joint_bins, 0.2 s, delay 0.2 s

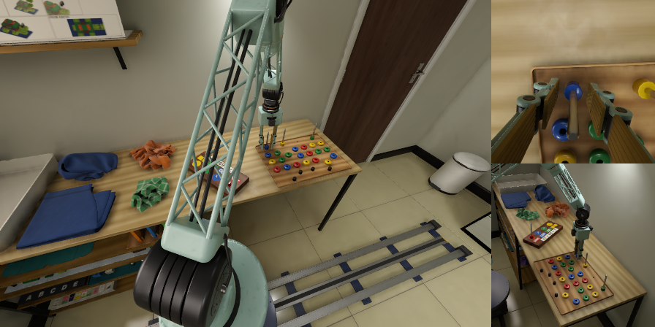R joints 125 47 97 0 36 -25, -442 -671 35, 0 0 -100, -98 18 0, 46. Torso joints 54. Base. Head -108 44. Camera -45 132 727, -22 -69 -69, -95 31 0

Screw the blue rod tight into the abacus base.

128 128 128 128 128 128 0 128 128 128 128 128 128
